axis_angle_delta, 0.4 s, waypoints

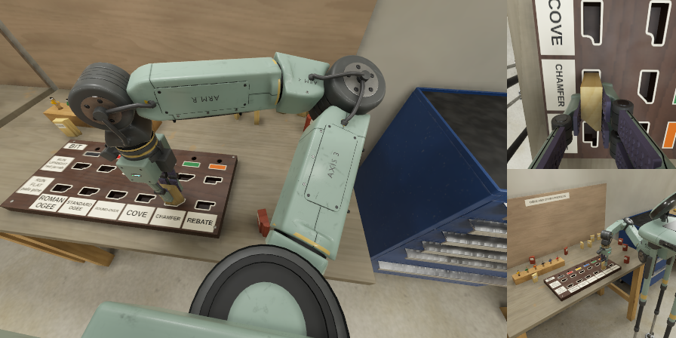R 438 247 83, 0 1 -100, 100 3 0, 18. Base. Head 9 52. Camera 231 11 471, 61 9 -78, 15 -99 0

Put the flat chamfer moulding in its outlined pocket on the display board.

position: 0.0 0.0 -0.8; gripper: 0.0
base: 0.0 0.0 0.0
